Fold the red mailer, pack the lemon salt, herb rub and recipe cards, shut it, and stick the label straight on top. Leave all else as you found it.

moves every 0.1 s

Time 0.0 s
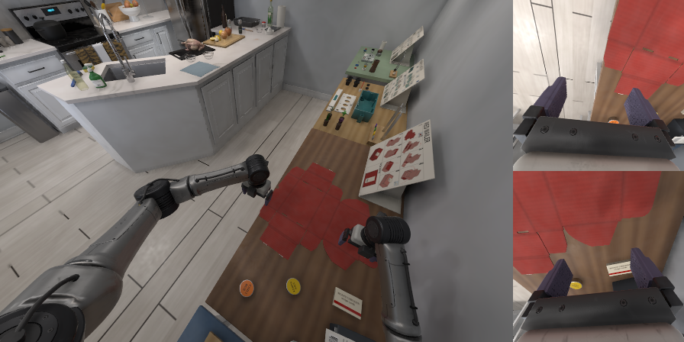C552 R588660291500600500586500448094e581642214 L501657342500600500586500449094e423617317 E531551

hold
R500498500 L500498500
R500494500e500494500 L500494500e500494500
R500488500e500487500 L500487500e500487500
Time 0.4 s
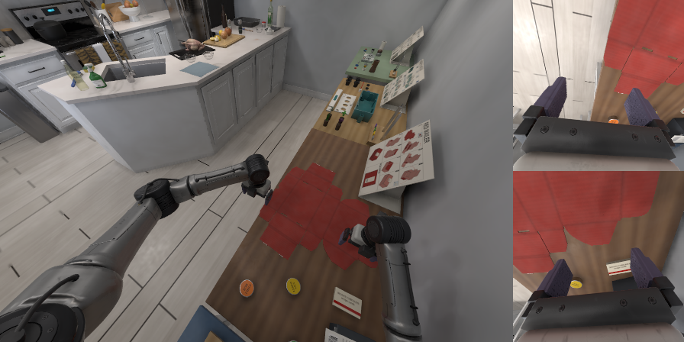C552 R588660291500600500586500448094e582643214 L501657342500600500586500449094e423618317 E531551

R500482500e500481500 L500481500e500481500
R500477500e500479501 L500477500e500478500
R500473500e501477502 L500474500e500477501
R500475501e501478501 L500476501e500478501
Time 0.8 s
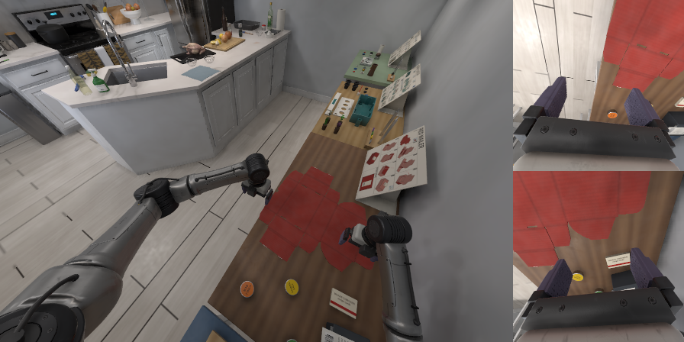C552 R588658291500600500586500448094e582643215 L501655342500600500586500449094e423618317 E531551

R500478500e500479500 L500478500e500479500
R500479500e499479500 L500479500e500479500
R500479500e500479500 L500479500e500479500
R500480500e500479500 L500480500e500480500
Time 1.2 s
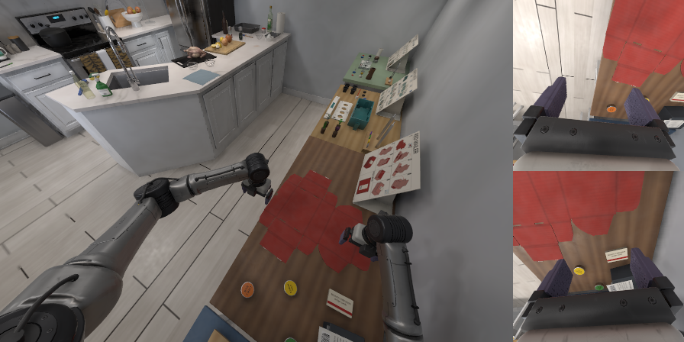C552 R588658291500600500586500448094e582643215 L501655342500600500586500449094e423618317 E531551

R500479500e500479500 L500479500e500479500
R500479500e500479500 L500479500e500479500
R500480500e500479500 L500480500e500479500
R500479500e500479500 L500479500e500479500
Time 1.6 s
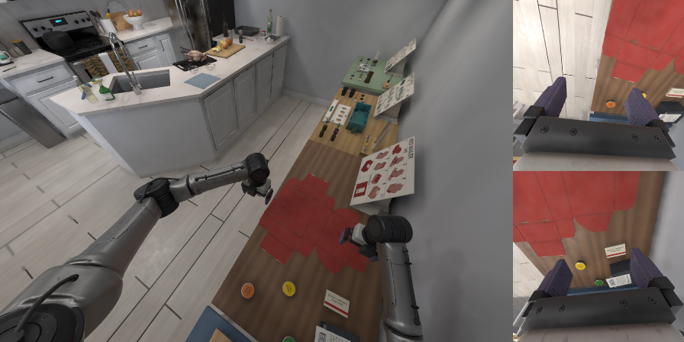C552 R588658291500600500586500448094e582643215 L501655342500600500586500449094e423618317 E531551

R500479500e500479500 L500479500e500479500
R500479500e500479500 L500479500e500479500
R500479500e500479500 L500479500e500479500
R500480500e500479500 L500480500e500479500
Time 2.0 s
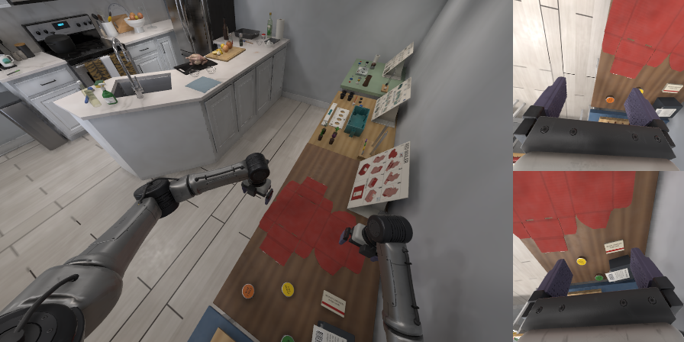C552 R588658291500600500586500448094e582643215 L501655342500600500586500449094e423618317 E531551

R500482500e500480499 L500481500e500480499
R500486500e499481498 L500485500e500481499
R500491500e499487498 L500492500e500488499
hold
